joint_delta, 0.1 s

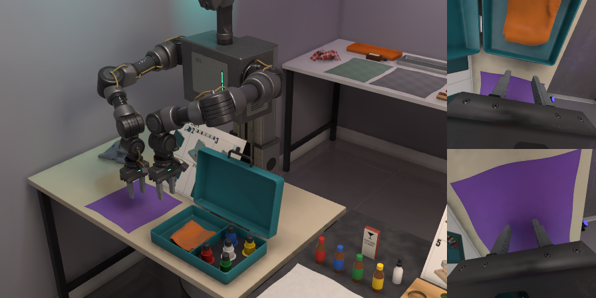R joints 87 -2 -113 81 -66 0 -103, 504 -13 65, 1 0 -100, 99 11 1, 44. L joints 100 24 -115 105 -67 3 86, 500 182 150, 0 0 -100, 100 9 0, 44. Torso joints 792. Base. Camera 1457 1595 1230, -58 -67 -47, -75 66 -2

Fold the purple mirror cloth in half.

R515548499541497501485500 L478454509475500491529500 B500500500
